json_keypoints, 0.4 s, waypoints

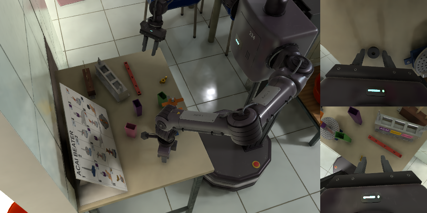R 459 -254 183, 32 27 -91, 64 -77 0, 42. L 523 197 14, 0 0 -100, -50 -86 0, 51. Base. Camera 731 748 1240, -18 -54 -83, -95 31 0
{"right": {"points": [420.5, -286.1, 291.6, 438.6, -229.7, 182.6, 478.6, -277.3, 182.4]}, "left": {"points": [523.5, 196.9, 133.9, 505.1, 166.6, 13.9, 541.1, 228.3, 14.0]}, "base": [0.0, 0.0, 0.000]}

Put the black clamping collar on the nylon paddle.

{"right": {"points": [419.7, -285.6, 291.8, 438.3, -229.4, 182.9, 478.0, -277.1, 182.7]}, "left": {"points": [523.2, 198.8, 133.9, 518.0, 189.5, 14.0, 528.2, 206.7, 13.9]}, "base": [0.4, -0.4, 0.000]}
